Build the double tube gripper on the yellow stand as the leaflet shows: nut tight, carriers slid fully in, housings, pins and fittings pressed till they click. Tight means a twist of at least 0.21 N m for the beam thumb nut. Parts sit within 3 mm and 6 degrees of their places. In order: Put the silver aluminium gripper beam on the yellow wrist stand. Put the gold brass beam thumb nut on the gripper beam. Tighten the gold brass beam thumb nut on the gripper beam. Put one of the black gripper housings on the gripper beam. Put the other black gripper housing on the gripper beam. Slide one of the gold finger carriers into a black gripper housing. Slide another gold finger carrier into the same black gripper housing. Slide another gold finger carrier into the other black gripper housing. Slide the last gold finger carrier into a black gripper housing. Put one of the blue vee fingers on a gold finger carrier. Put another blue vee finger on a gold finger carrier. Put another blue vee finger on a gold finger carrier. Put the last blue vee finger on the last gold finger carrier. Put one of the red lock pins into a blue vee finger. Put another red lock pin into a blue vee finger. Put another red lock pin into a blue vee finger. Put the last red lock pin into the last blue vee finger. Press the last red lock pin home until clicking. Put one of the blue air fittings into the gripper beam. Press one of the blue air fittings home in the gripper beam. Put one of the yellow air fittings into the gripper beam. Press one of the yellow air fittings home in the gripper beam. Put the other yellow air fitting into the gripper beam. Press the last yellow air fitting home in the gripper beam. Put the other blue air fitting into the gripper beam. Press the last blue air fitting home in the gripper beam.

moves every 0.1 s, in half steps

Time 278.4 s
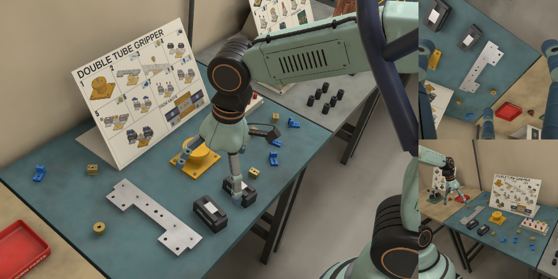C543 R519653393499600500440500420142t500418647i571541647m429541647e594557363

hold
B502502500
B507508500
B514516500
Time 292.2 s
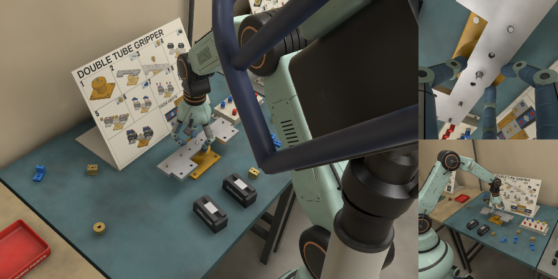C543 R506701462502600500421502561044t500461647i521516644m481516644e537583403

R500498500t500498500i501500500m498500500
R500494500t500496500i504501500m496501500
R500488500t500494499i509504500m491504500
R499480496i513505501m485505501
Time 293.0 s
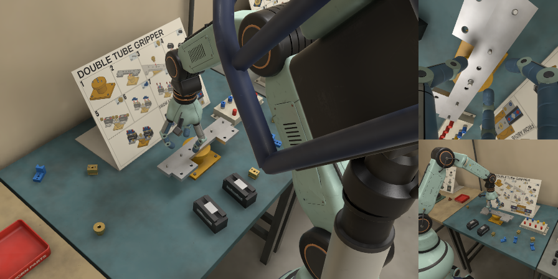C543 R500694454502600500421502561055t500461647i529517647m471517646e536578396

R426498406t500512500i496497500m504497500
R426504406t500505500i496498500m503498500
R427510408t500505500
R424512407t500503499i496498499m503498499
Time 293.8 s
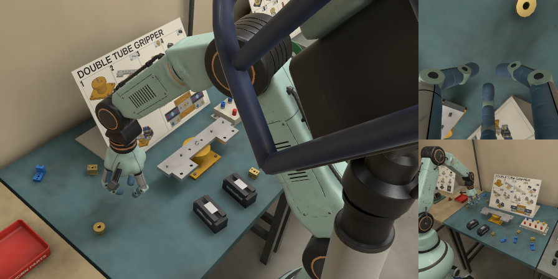C543 R465698411501600501420500560024t500478645i516509644m483510644e523577380

R428526412
R435528420499498503500
R452528442i503502501
R471524463
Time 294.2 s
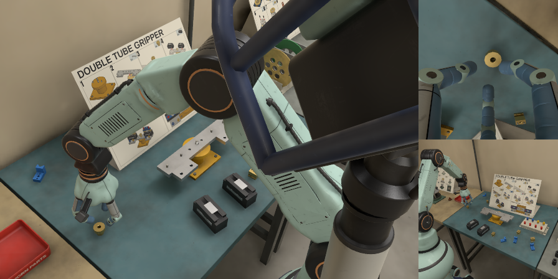C543 R453704396501600500420500559035t500474646i522513647m478513646e514582374

R486514483
hold
R500500500
hold
R500502500
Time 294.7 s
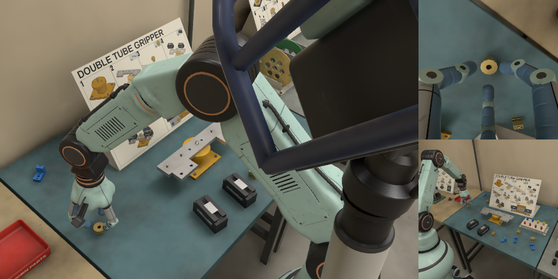C543 R452705394500600500420500559035t500474646i522513647m478513646e512583374

R498516501500502500500
R498530501
R499532503
R499530503
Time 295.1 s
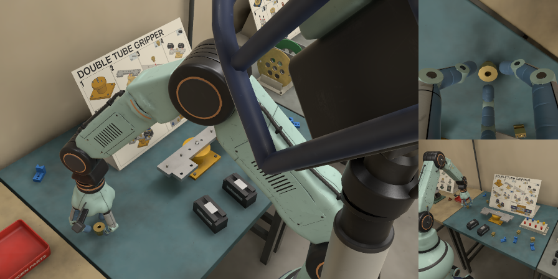C543 R452711395500600500420500560036t500474646i522513647m478513646e510586375

R500518500
hold
hold
Rt500504500i495497500m504498500
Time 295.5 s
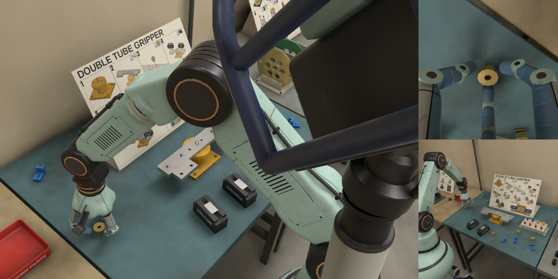C543 R452713395500600500420500560036t500474646i522513647m478513646e509587375

hold
Rt500504500i495497500m504498500
Rt500504500i495497500m504497500
Rt500504500i495497500m504497500
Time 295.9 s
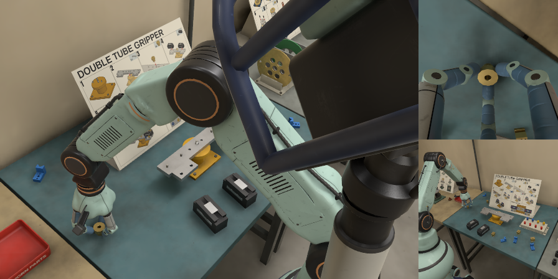C543 R452713395500600500420500560025t500479646i517510647m482510647e509587375

Rt500504500i499500499m500499500
Rt500502499i495497497m504498498
Rt500506497i490494495m510495495
Rt500510495i485491492m515492492
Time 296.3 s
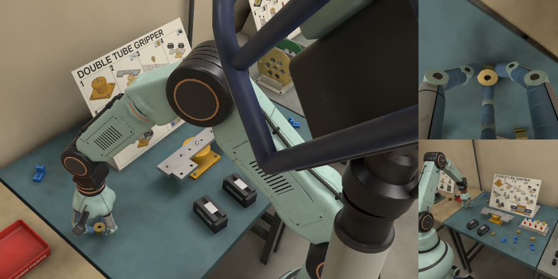C543 R452713395500600500420500560022t500480646i516509647m483510646e509587375

hold
hold
hold
R500490500
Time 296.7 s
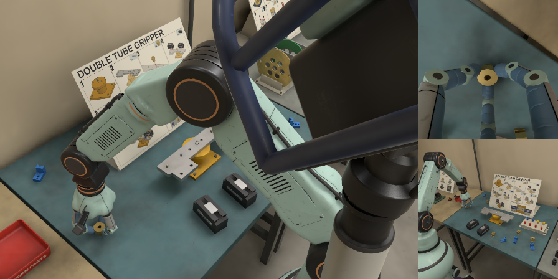C543 R452713395500600500420500560022t500480646i516509646m484509646e509587375

R503478503500498500500
R514464517500486500500
R529452533500470500500
R549448556500450500500
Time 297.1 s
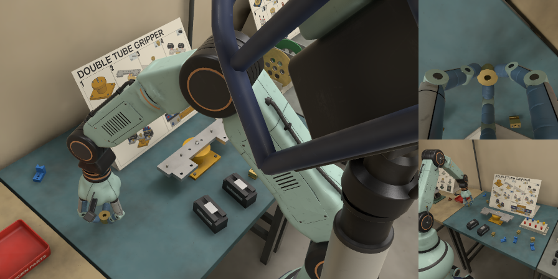C543 R456704400500600500412500547022t500480646i516509646m484509646e514583375

R562450570500434500500
R567456577500422500500
R566462575499416498500
R565466574499414498500
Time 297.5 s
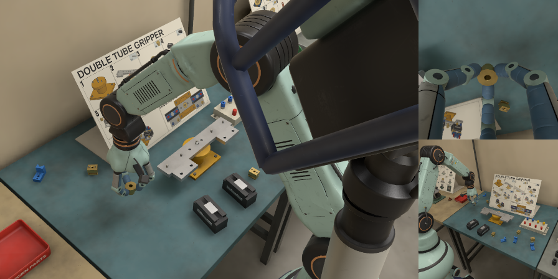C543 R468696414499600500400499498022t500480646i516509646m484509646e525576380

R565470574500410500500
R565474572500410500500
R563476572502410499500
R564478574502410499500
